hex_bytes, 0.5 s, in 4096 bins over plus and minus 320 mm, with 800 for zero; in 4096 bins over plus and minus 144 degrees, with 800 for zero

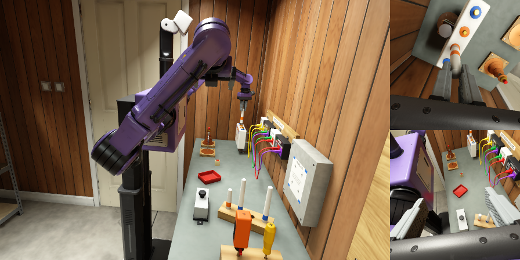R 59 63 672, 12 49 86, 99 0 -14, 94. L 371 324 1571, 0 100 0, -97 0 -24, 17. Base. Camera 642, 1 30 95, 100 -5 0

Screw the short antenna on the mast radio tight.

8008008008008008000007FF800801801802B52FFF800800800
